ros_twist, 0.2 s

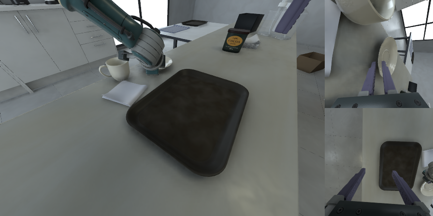R 349 0 225, 0 0 -100, 0 100 0, 80. L 476 363 23, 61 52 -60, 46 39 80, 16. Camera 161 52 240, 53 45 -72, 65 -76 0

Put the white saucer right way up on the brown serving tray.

right_twist: {linear: {x: 0.000, y: 0.000, z: 0.000}, angular: {x: 0.00, y: 0.00, z: 0.00}}
right_gripper: {position: 0.080}
left_twist: {linear: {x: 0.000, y: 0.000, z: 0.000}, angular: {x: 0.00, y: 0.00, z: 0.00}}
left_gripper: {position: 0.000}
